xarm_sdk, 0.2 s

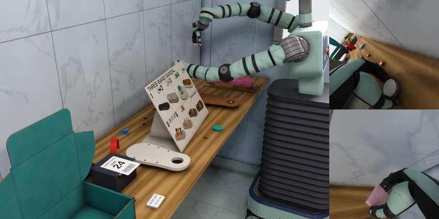R 649 -27 268, 0 0 -100, 75 -66 0, 41, tips 13 11 105, 20 64 105, 6 64 105. L 663 349 18, 0 0 -100, -18 -98 0, 44, tips 13 -11 104, 20 -68 105, 5 -67 105. Base. Camera -146 1795 695, 45 -80 -40, -88 -48 -2
right.set_servo_cartesian([649.5, -27.2, 268.0, -179.8, -0.1, 48.4])
right.set_gripper_position(434)
right.move_thumb(12.8, 10.6, 104.5)
right.move_index(20.0, 64.5, 105.4)
right.move_middle(5.7, 64.1, 105.2)
left.set_servo_cartesian([663.3, 349.1, 17.9, 180.0, 0.2, -10.2])
left.set_gripper_position(462)
left.move_thumb(12.8, -11.0, 104.3)
left.move_index(19.7, -67.6, 105.4)
left.move_middle(5.1, -67.4, 105.5)
base.move(0.0, 0.0, 0.0)

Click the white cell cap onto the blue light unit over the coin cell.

right.set_servo_cartesian([649.4, -27.1, 268.1, -179.8, -0.1, 48.4])
right.set_gripper_position(280)
right.move_thumb(13.3, 20.7, 103.5)
right.move_index(19.1, 60.8, 105.1)
right.move_middle(5.2, 58.1, 104.0)
left.set_servo_cartesian([663.2, 348.6, 12.5, 179.9, 0.1, -10.2])
left.set_gripper_position(460)
left.move_thumb(13.1, -11.4, 105.1)
left.move_index(20.5, -67.6, 105.4)
left.move_middle(5.0, -67.6, 105.5)
